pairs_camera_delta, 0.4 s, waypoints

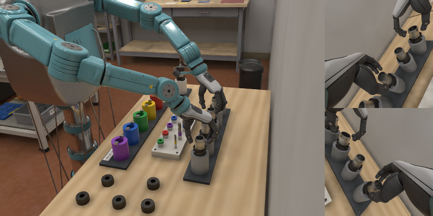R 124 102 995, 6 88 47, 100 -7 -1, 45, tips 15 17 124, 24 76 125, 6 76 125. L 184 -1 1155, 6 88 47, -78 -25 57, 44, tips 15 -17 124, 24 -76 125, 6 -76 125. Base. Camera 702, -6 -88 -47

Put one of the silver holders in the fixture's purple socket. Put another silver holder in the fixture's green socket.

R: position x=+0 y=+4 z=+2 rotation rx=-0.1 ry=-0.1 rz=-0.1 grip=-27 thumb thumb_x=+0 thumb_y=+14 thumb_z=+0 index index_x=+0 index_y=-15 index_z=+0 middle middle_x=+0 middle_y=-15 middle_z=+0 | L: position x=+3 y=+13 z=+6 rotation rx=+0.0 ry=+0.3 rz=-0.5 grip=-34 thumb thumb_x=+0 thumb_y=-14 thumb_z=+0 index index_x=+0 index_y=+15 index_z=+0 middle middle_x=+1 middle_y=+15 middle_z=+0 | base forward=+0 left=-1 turn_left=+0.0
